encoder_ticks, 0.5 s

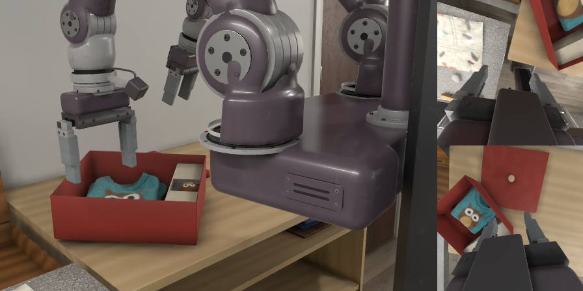R joints -3 31 3 109 10 15 -17, 537 -157 245, 38 6 -92, 19 -98 1, 59. L joints 8 18 7 135 -1 20 -12, 328 227 211, -1 0 -100, -8 -100 0, 93. Torso joints 877. Base. Camera -289 669 456, 62 -73 -28, -77 -64 -2
2018,2405,2080,3287,2163,2216,1850,59,2138,2253,2133,3588,2042,2271,1913,93,877,0,0,2048

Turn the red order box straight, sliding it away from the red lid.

2018,2407,2080,3286,2165,2216,1848,59,2098,2301,2124,3520,2042,2294,1889,81,877,0,0,2048
